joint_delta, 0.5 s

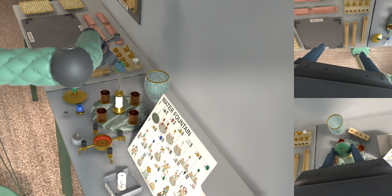R joints 105 26 -111 119 -128 60 -96, 733 79 262, 59 25 -77, 40 -92 0, 47. L joints -30 87 58 115 100 -116 25, 519 636 477, 0 0 -100, 0 -100 0, 110. Torso joints 720. Base. Camera 631 -1426 1185, 12 80 -58, 99 -11 5

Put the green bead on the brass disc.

R496500495500490493501490 L501500501500501498500500 T499 B500500500
